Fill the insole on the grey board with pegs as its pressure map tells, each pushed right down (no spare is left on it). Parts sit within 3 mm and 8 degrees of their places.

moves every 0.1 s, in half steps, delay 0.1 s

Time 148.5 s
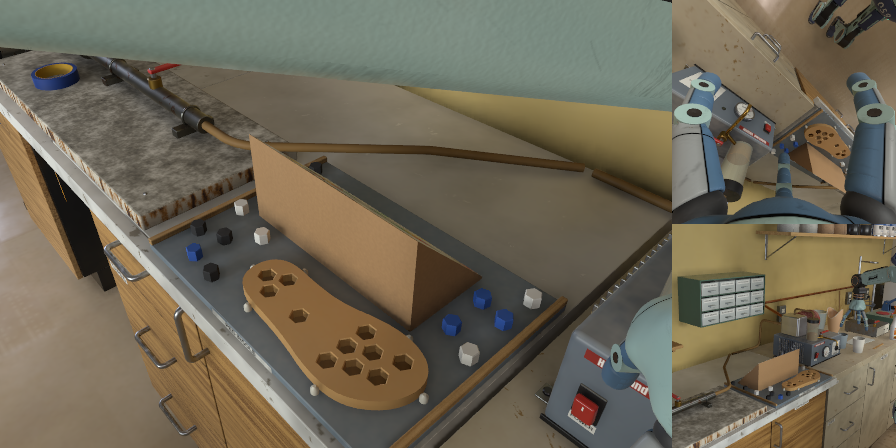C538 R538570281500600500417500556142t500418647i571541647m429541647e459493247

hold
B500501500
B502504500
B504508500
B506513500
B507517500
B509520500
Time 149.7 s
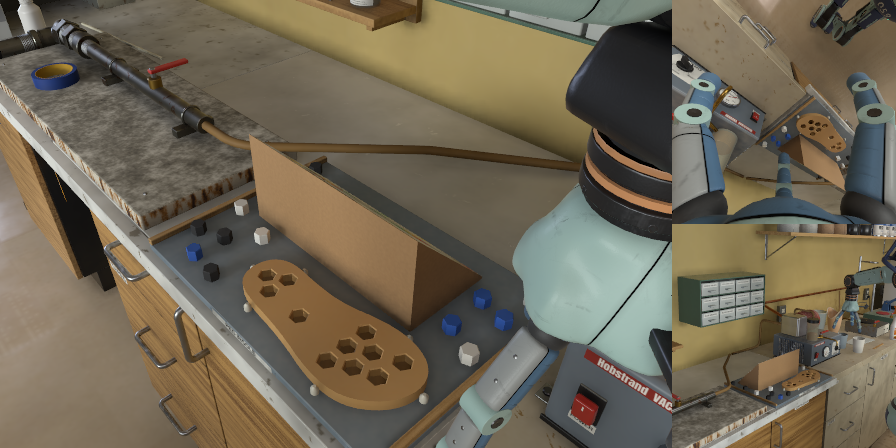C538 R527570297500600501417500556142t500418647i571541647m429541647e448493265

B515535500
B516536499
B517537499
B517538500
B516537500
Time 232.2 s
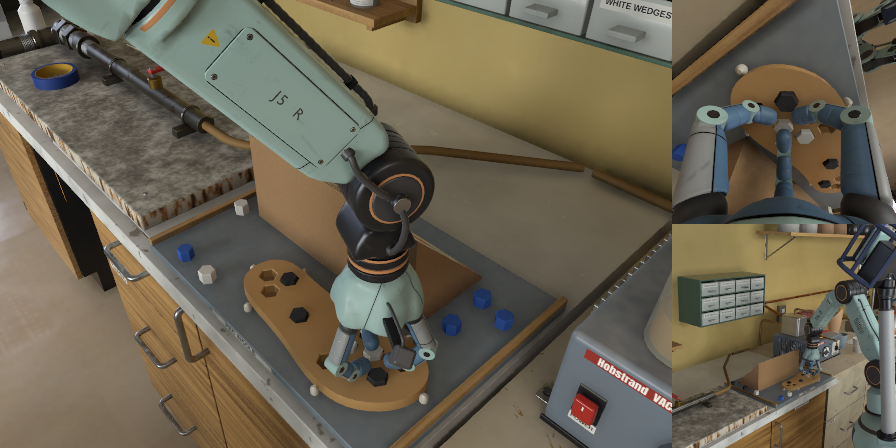C538 R506629351500600501405500531018t500482632i516509633m486508628e447508328

hold
R502508497497502501500t500494501i505503500m491506508
R501488494497508501500m489507509
R504468489500516500500m488507508
R515470474500528500500m491505505
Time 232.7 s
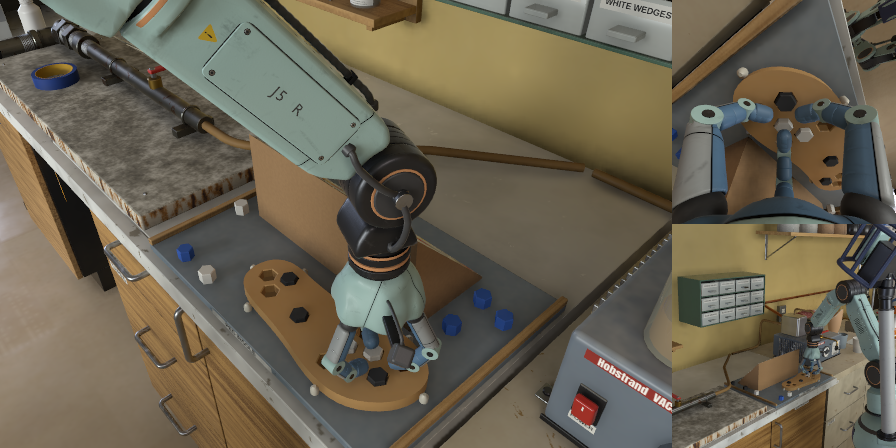C538 R507626349500600501407500538032t500477633i520512633m477513636e445506327

R525484459500534500500m501500498
R543496460500538500500m504497496
R557500477498538499500
R567500515497536501500
R575500551500536500500m501499499
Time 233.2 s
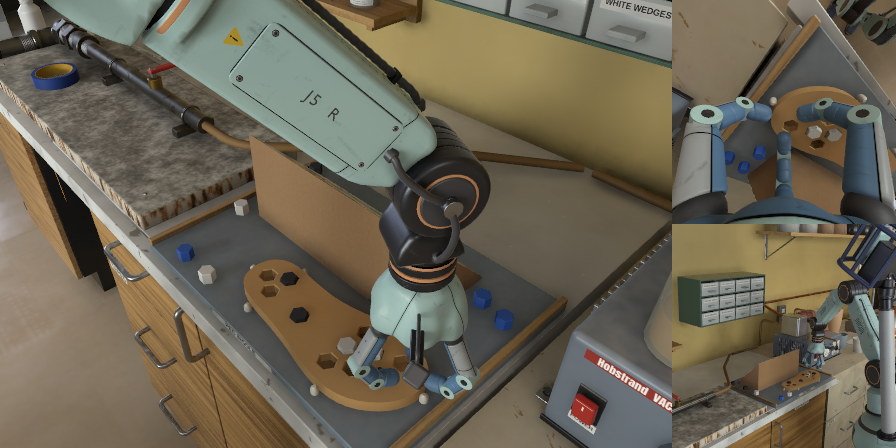C538 R519624344500600500426500567032t500476633i521512633m479512633e452510325

R578502566500538500500m501500499
R577502568500538500500
R578500569501538498500
R576502565501538498500
R561508555501538498500
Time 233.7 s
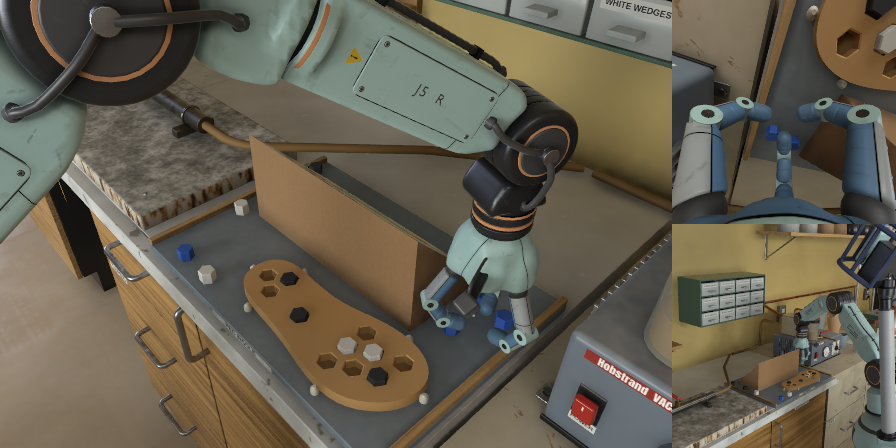C538 R540624362499600500454500589031t500476633i521512633m480512633e466527334

R545512539501534498500
R523506520501520498500
R508502507501508498500
hold
hold
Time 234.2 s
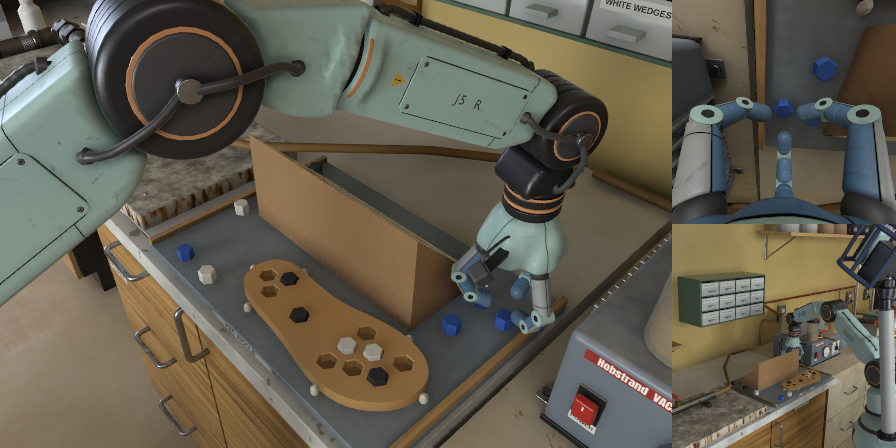C538 R547625367500600500470500595031t500476633i521512633m480512633e471535336

R500516500t500505500i496497500m504497500
R500532500
R500526500t500505500i495497500m504497500
R500510500t500504500i495498500m505498500
Rt500503500i495498500m505498500
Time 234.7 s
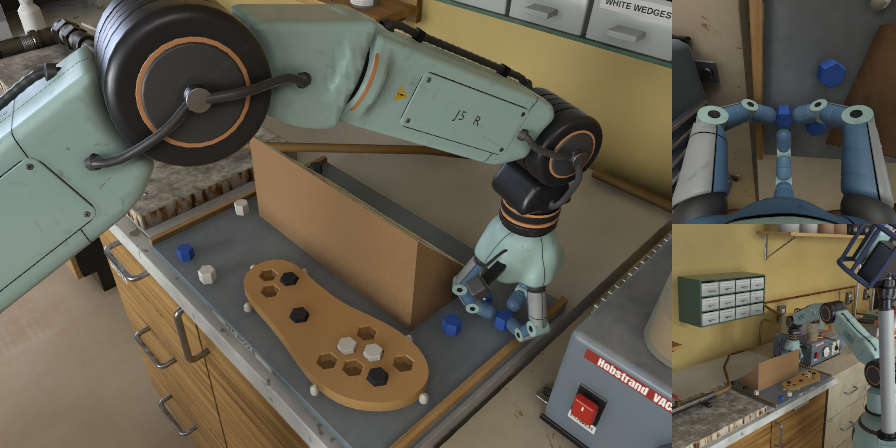C538 R547630368500600500470500595019t500482633i515509633m484509633e472537337

Rt500504500i495497500m505498500
Rt500500499i499499499m500500499
Rt500502497i496497496m504497496
Rt500503497i495497496m505497496
hold
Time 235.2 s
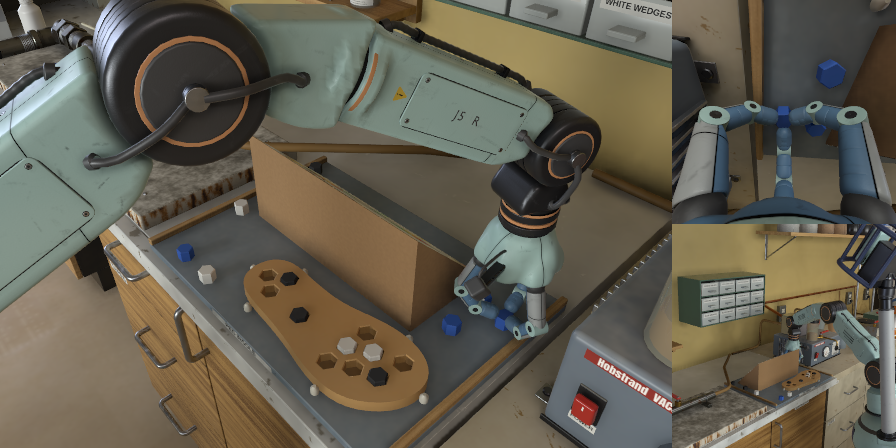C538 R547630368500600500470500595015t500484632i513507632m487507632e472537337

R500498500t500504499m505497498
R500486500t500504498i494497497m506497497
R500472500500498500500t500505497m506496496
R499462497500494500500i493496496m507496496
R494460494500490500500t500506497i492496495m508495495
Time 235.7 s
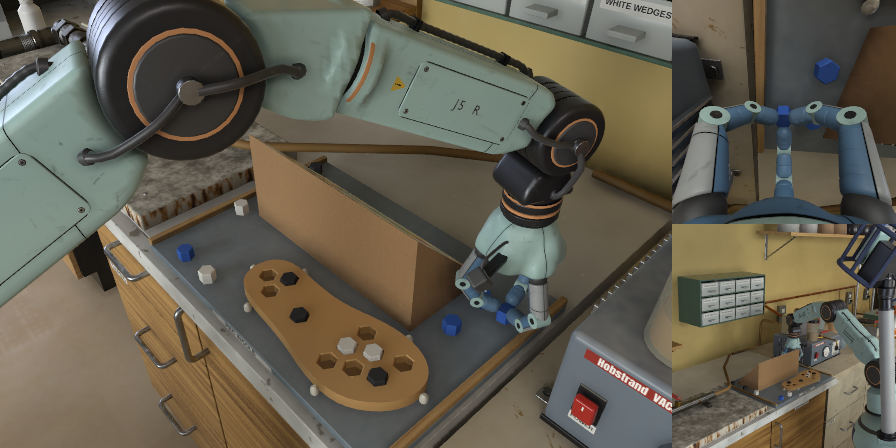C538 R546625367500600500468500595014t500484632i513507632m487507632e470534336

R478472481500484500500t500506496i492495494m509495494
R461486467500480500500i491495493m509494493
R442494452500478500500t500507495i490494493m510494493
R428498439499476502500
R424500435499476502500
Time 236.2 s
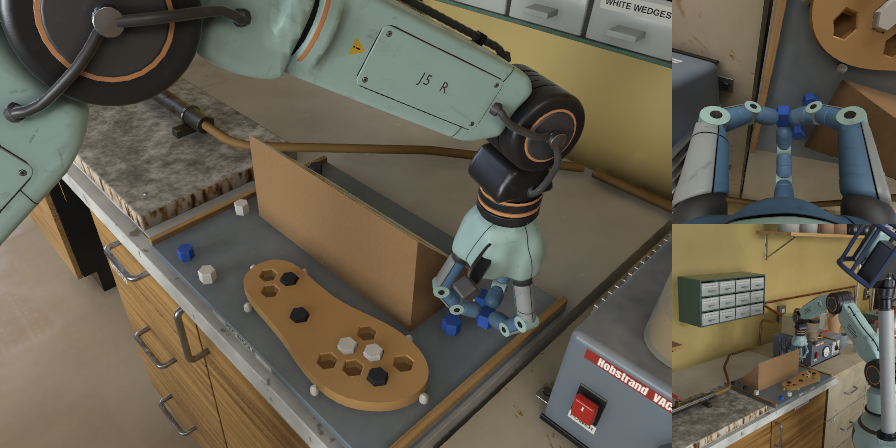C538 R534621357500600500450500587014t500484633i513507632m487507632e461520331

R424500435500476500500
R423498432500478500500
R422498438499478502500
R424500472499478502500
R426502509499476502500
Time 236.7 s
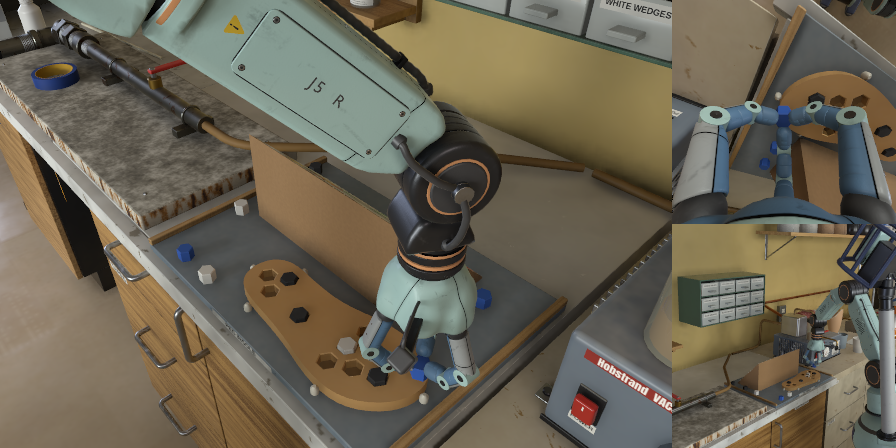C538 R513621342501600501433500574014t500484633i513507632m487507632e446506324

R429500545497476501500
R433500566497478501500
R431500574499478502500
R431500574501478503500
R432500572502476501500
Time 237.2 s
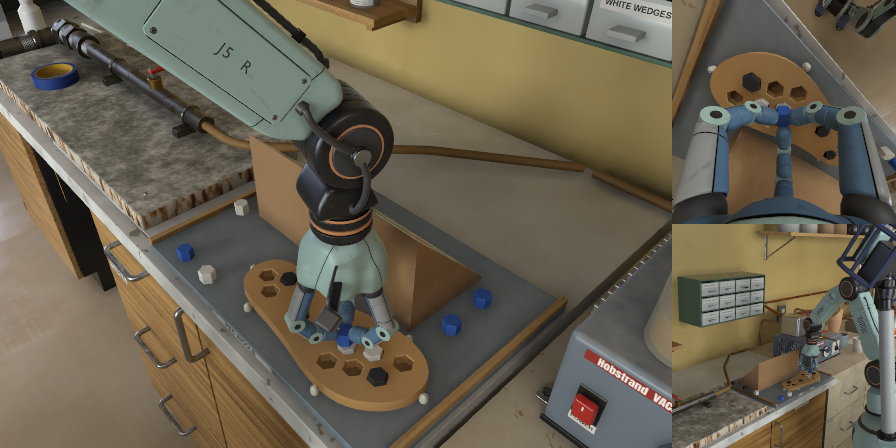C538 R494621358500600500418501558014t500484633i513507632m487507632e435502328

R431500574502476501500t500508495m510493492
R430500576501478503500
R435500571499478502500
R446500559500476500500
R463500541502478501500
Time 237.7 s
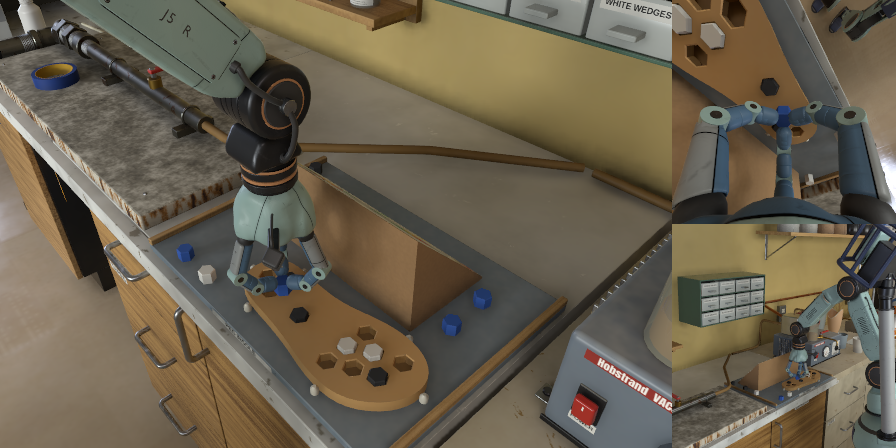C538 R476621377501600499407501538014t500484633i513507632m487507632e428501333

R479500521
R494500506502496501500
hold
hold
R501516498
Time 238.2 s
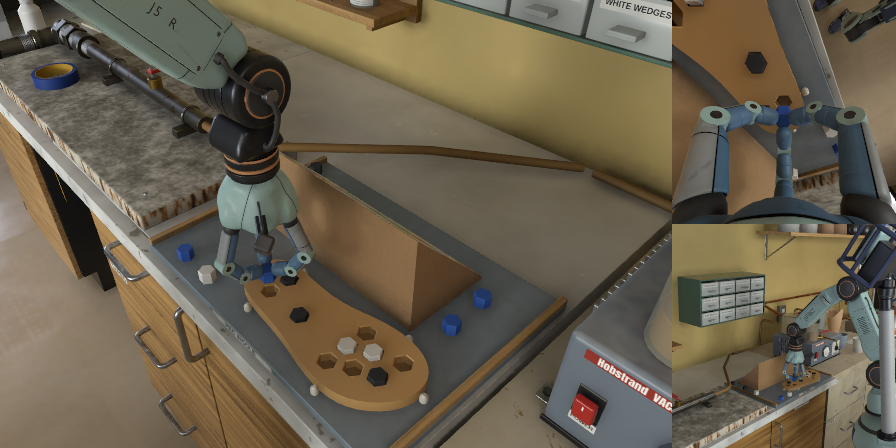C538 R473621380500600500405500532014t500484633i513507632m487507632e428501334

R500532496
R500534496
R501528498
R500526500
R500526500
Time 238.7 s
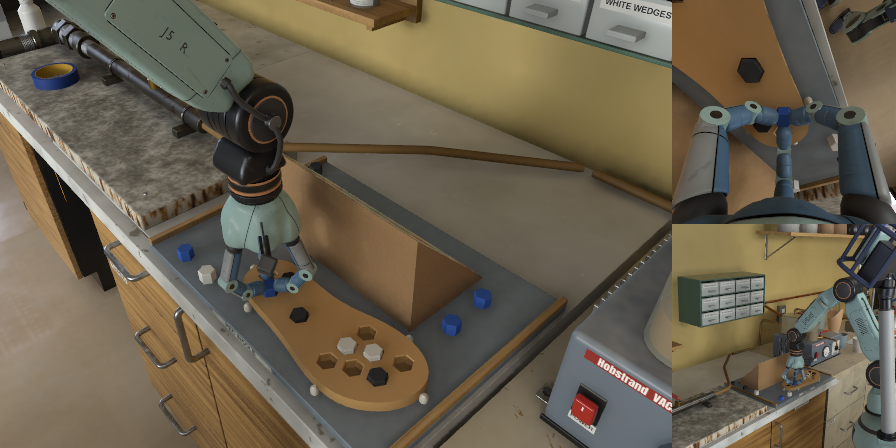C538 R474628379500600500405500532014t500484633i513507632m487507632e431503337

R498520499
hold
hold
R500500500
R500492500
R500490500
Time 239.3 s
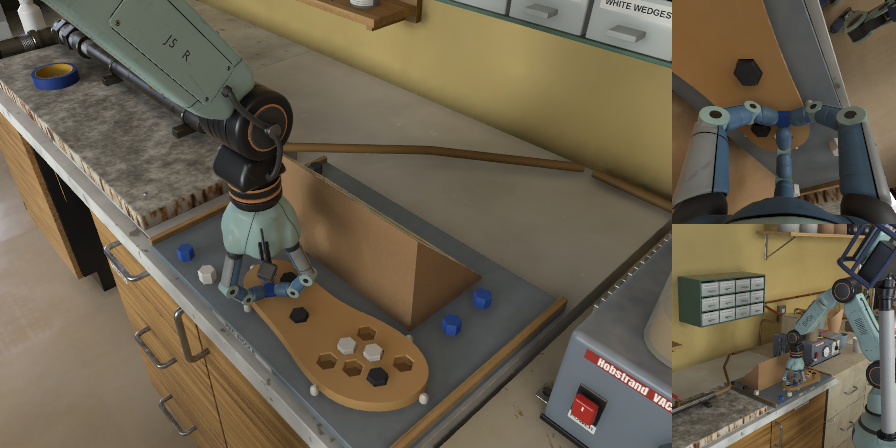C538 R473629379500600500405500532014t500484632i513507632m487507632e431503337

hold
hold
hold
R500504500t500504498i494497497m506497497
Rt500501500i499500500m501500500
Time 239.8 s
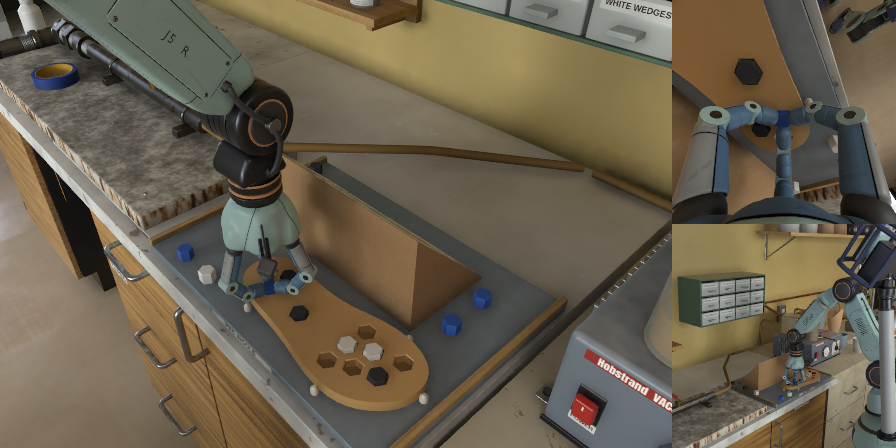C538 R473629379500600500405500532014t500484633i513507633m487507632e431503337

R500486500t500498500i502501500m498501500
R500468500t500495500i504502500m496502500
R498474499t500492500i508504500m493504500
R500488500t500494500
Rt500497500
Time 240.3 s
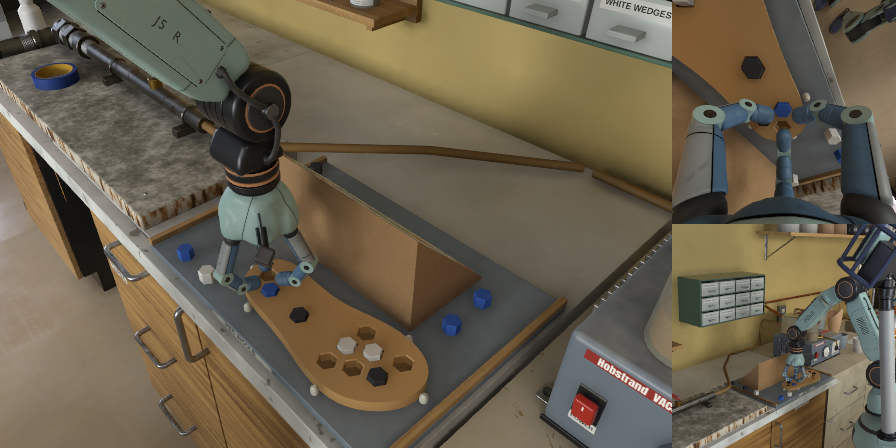C538 R473624379500600500405500532028t500477633i519510633m481510632e429502335

hold
R500500500
hold
R499500502500502500500t500507500i494497500m505497500
R491500511500508500500t500513500i489494500m510494500
R483500527500514500500t500509500i492496500m508496500
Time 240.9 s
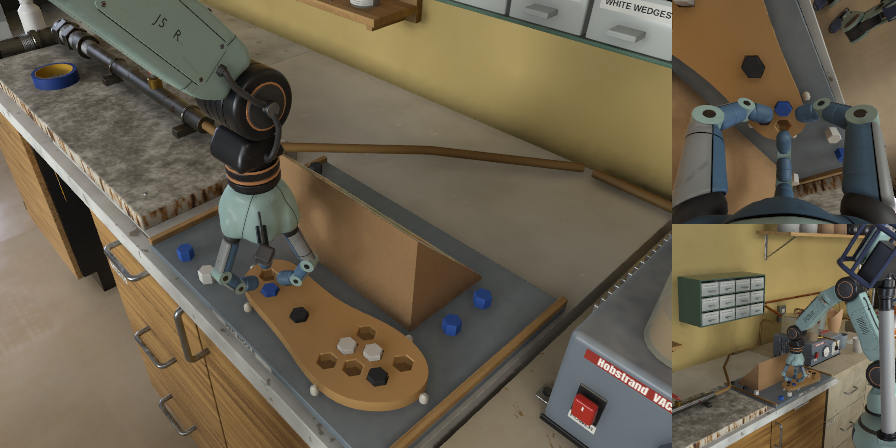C538 R473624380500600500406500535020t500483633i516509633m484509633e429502335

R469500547500522500500t500502498i497498497m503498498
R458500563500528500500t500503500i496498500m504498500
R448500576500530500500t500501499i496498498m503498498
R445500582500532500500t500504497i493496496m507496496
R444502583502532501500t500501500i499500500m501500500
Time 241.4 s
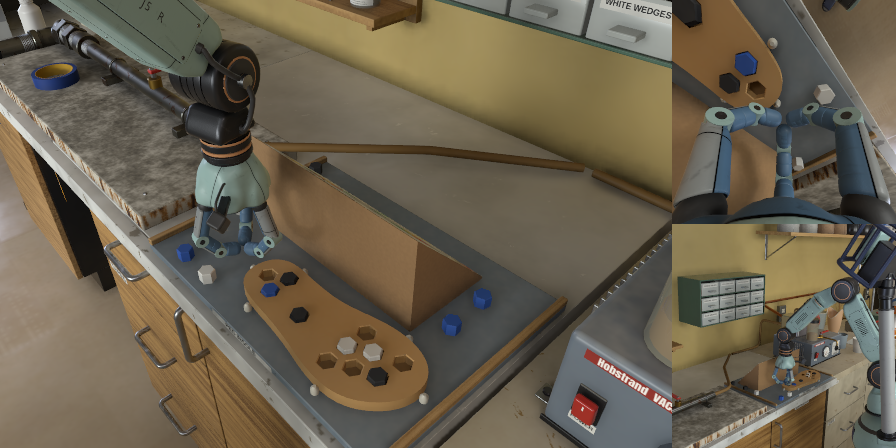C538 R461624398500600499418501557004t500489631i508505630m492505630e426504343

R443500585502532501500t500503499i497498499m503498499
R444500583502532501500t500499501i501501501m499501501
R444500583502532501500t500502499i496498498m504498498
R445500582502530501500t500499502i502501502m498501502
R451500580502530501500
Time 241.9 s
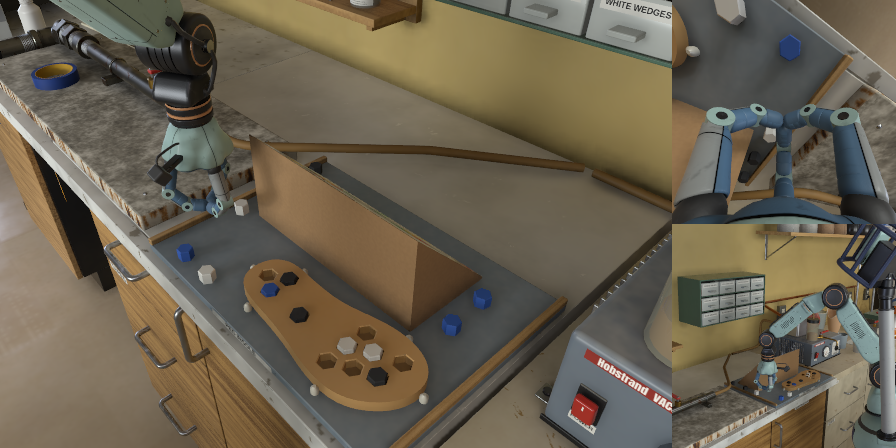C538 R445624421500600500439500579001t500490631i507504631m493504631e422510355

R480502576502532501500
R518502567500532500500i501501501
R553500561500532500500
R576500556502530501500
R587502553503532499500
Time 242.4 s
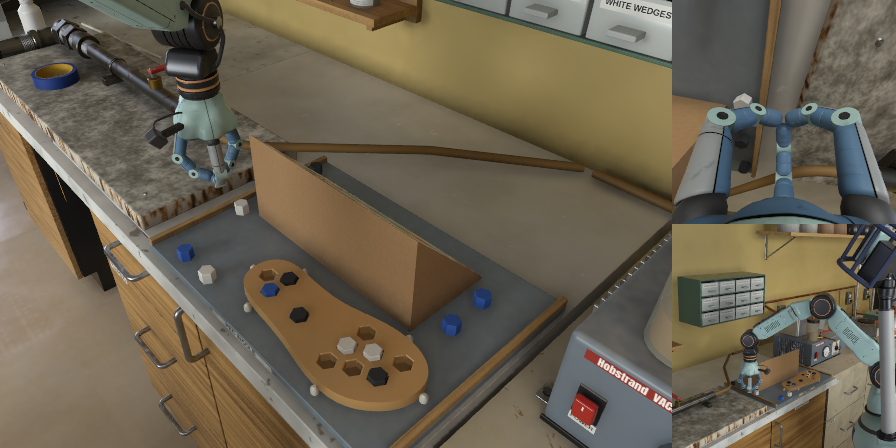C538 R452624439500600499465501594005t500489633i509505633m491505632e426523367

R583502548501532498500
R566500541501532498500
R550502530503528499500
R533504507502518501500
R523508488
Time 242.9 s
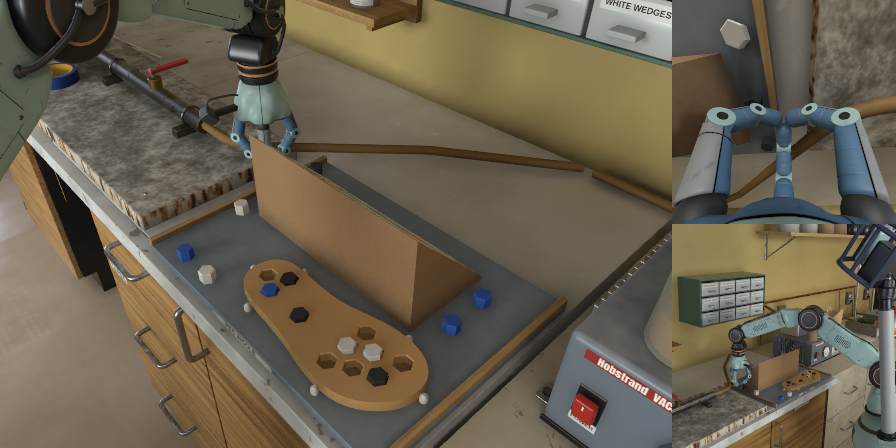C538 R468624448499600500491500600005t500489633i509505633m491505632e434535373

R518506480501500498500
R515502481
R515500481
R516500479
R518498480
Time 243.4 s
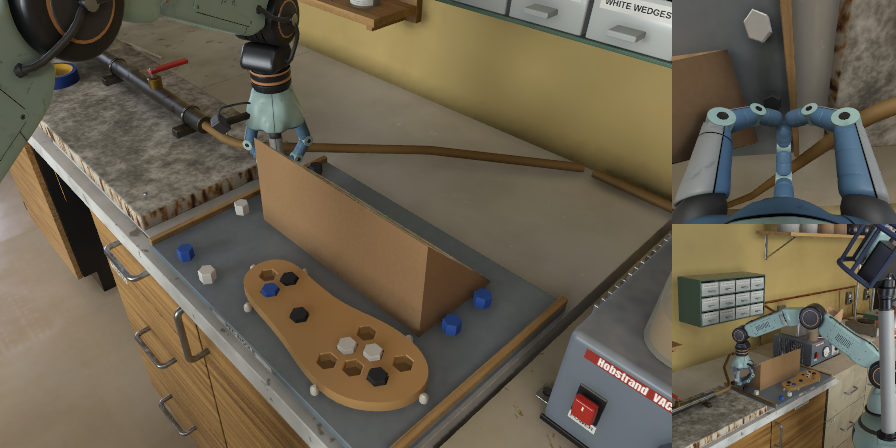C538 R473625443500600500491500600005t500489633i509505633m491505632e436533370

R513500484
R499500502
R487500516
R487500516
hold
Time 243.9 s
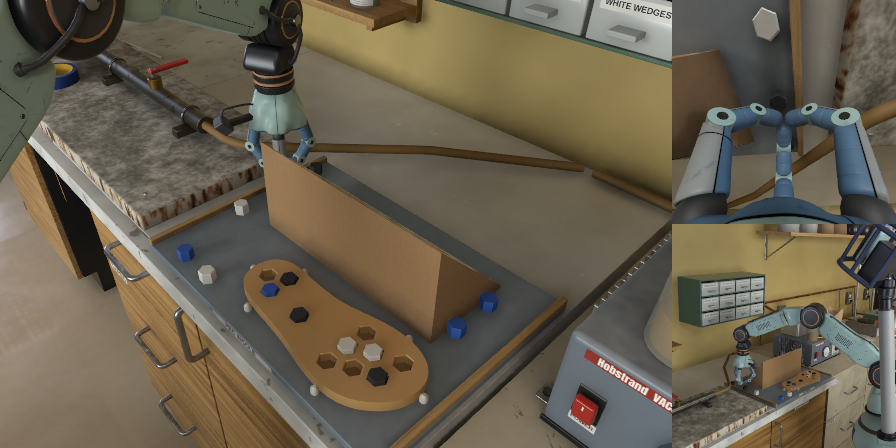C538 R473625444500600500491500600005t500489633i509505633m491505632e436533371

hold
hold
R491496491500506500500t500488500i510506500m490506500
R479492479500512500500t500487500i511507500m489507500
R463492463500516500500
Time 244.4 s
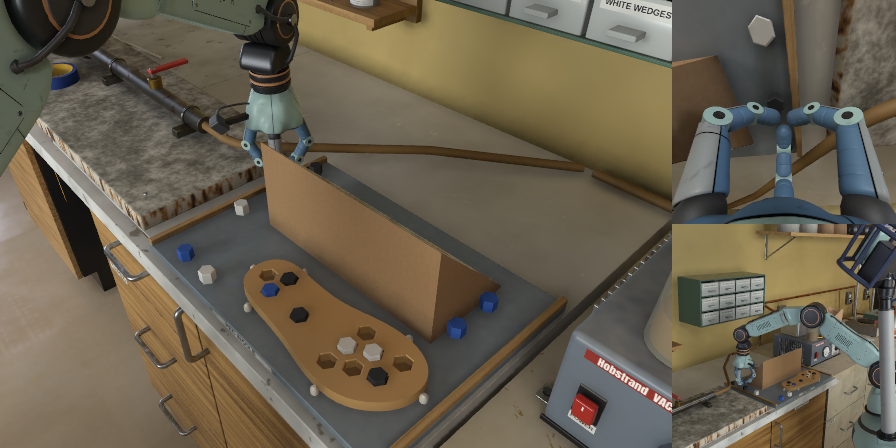C538 R471624442500600500495500600021t500480633i516509632m484509632e435530369

R448496450500522500500
R440498444500524500500i502501500
R443500443499524502500
R466506458499524502500
R495510481499522502500
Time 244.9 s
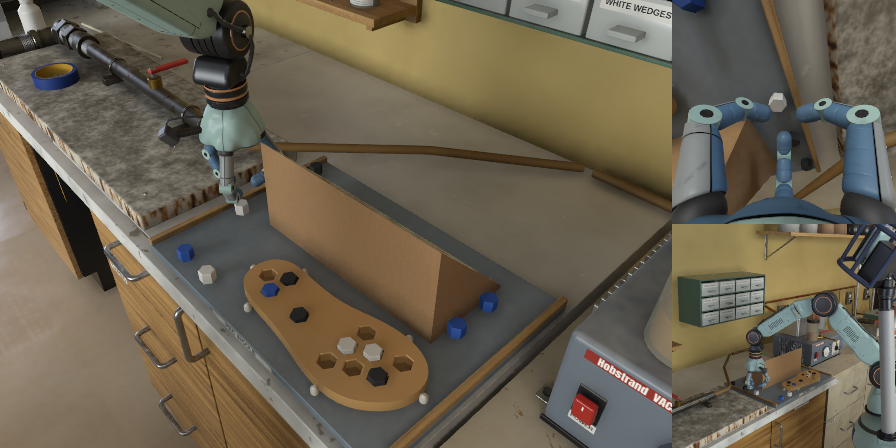C538 R457624428500600501517499599031t500476633i520512633m480512632e428517360

R506508494499514502500
hold
hold
hold
R501518503t500506500i496497500m504498500
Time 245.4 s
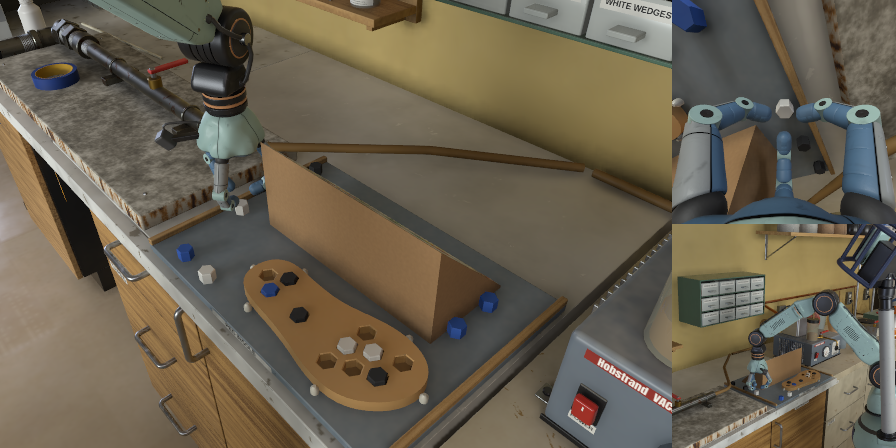C538 R458625427500600500523500597031t500476633i520512633m480512632e428517360

R501534503
R501528503t500505500i496497500m504497500
R500510500t500504500i495498500m504497500
Rt500503500i495498500m504497500
Rt500504500i495498500m504498500
